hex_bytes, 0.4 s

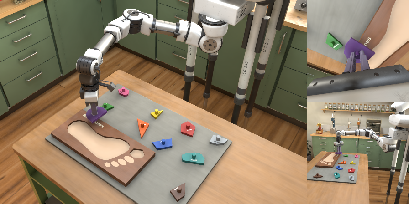R -235 913 955, 1 100 0, 11 0 -99, 14. Base. Camera 1000, 1 67 74, 100 -1 0

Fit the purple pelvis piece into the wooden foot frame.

4D096F8A87EE7F56CCFF3800800800
